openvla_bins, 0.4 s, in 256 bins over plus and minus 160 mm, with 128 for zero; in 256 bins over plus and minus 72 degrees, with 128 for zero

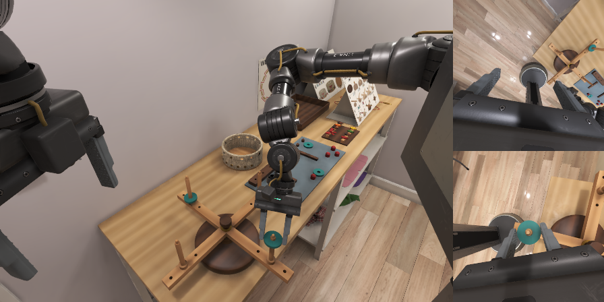R 120 219 633, -10 99 12, -95 -13 27, 47. L -167 68 266, 5 81 58, 28 -57 78, 110. Camera 1552, -5 -81 -58

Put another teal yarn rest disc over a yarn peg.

129 147 142 128 128 128 86 128 128 128 128 128 128 255
